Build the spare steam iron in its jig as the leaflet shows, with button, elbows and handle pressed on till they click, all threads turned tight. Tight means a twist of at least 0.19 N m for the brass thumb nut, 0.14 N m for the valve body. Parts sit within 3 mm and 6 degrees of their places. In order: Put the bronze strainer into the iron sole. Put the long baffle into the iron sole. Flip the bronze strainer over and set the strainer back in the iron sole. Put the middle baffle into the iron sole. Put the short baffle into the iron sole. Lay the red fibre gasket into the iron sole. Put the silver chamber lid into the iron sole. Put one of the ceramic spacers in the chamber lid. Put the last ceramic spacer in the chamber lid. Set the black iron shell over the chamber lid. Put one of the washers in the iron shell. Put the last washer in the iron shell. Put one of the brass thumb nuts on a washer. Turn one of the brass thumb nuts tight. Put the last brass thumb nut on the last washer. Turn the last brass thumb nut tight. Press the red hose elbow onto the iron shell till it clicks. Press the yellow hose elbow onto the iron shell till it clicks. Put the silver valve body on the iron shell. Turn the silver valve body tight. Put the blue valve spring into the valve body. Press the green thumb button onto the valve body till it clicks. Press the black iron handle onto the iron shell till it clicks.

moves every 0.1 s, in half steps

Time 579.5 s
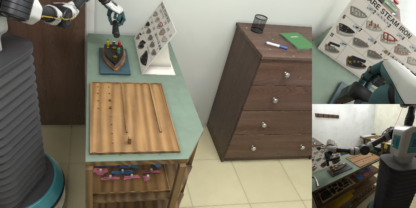C537 R470698683500600500599500515026t515527624i524567625m506567625r490543556l478542551e410663607

hold
hold
hold
hold
hold
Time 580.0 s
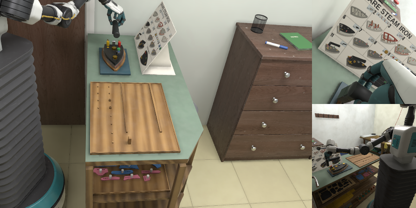C537 R469699683500600500599500515026t516527624i524567625m506567625r490543556l478542551e410663607

R499498472
R500500448499500498500
R501510436
R501514449
R498514470
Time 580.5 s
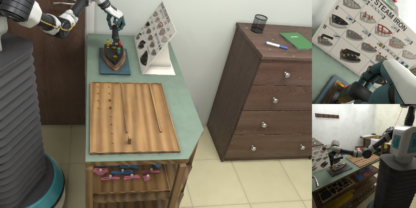C537 R470701672500600500599500515026t516527624i524567625m506567625r490543556l478542551e409674600

R498508488
hold
R497498500
hold
hold
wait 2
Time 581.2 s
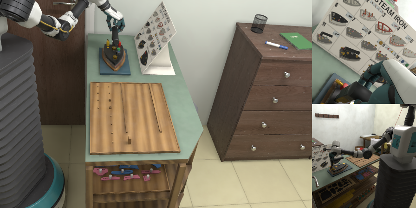C537 R470702671500600499599500515026t516527624i524567625m506567625r490543556l478542551e409675599

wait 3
R497500500497502500500
R497504500
R497504500
R497504500
R496506498
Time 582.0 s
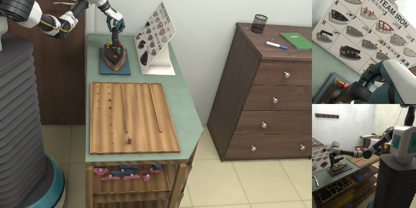C537 R470704672500600498599500515026t516527624i524567625m506567625r490543556l478542551e409675599

R496508498
R496508498
R499508498
R499508498
R499508498
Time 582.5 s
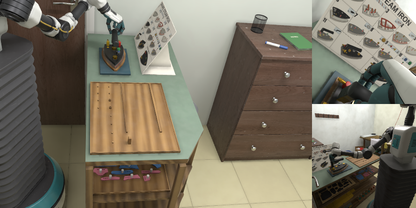C537 R470707672500600498599500515026t516527624i524567625m506567625r490543556l478542551e409675599

R496508498
R496508498
R497508500
R499508498
R499508498
